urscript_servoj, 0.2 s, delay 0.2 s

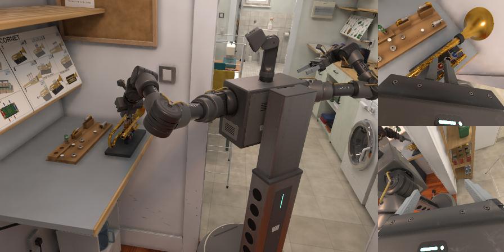R joints 88 124 -42 125 -61 77 -92, 196 -428 301, 32 81 -49, 87 -46 -18, 110. L joints 75 125 -51 133 -64 12 -66, 298 582 171, 64 3 -76, 5 -100 0, 16. Torso joints 714. Base. Camera -888 944 699, 78 -46 -43, -49 -87 5
servoj([1.5279, 2.1607, -0.7281, 2.1761, -1.0596, 1.3463, -1.6072]) # right
rq_move(0) # right
servoj([1.3013, 2.1741, -0.8824, 2.3149, -1.1136, 0.2091, -1.1550]) # left
rq_move(218) # left
set_torso([0.714])
set_base([0.000, 0.000, 0.0000])

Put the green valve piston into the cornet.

servoj([1.5271, 2.1616, -0.7281, 2.1752, -1.0603, 1.3474, -1.6092]) # right
servoj([1.1411, 2.0702, -0.7981, 1.9759, -1.1672, 0.2478, -1.3297]) # left
rq_move(149) # left
set_base([0.000, 0.000, -0.0005])
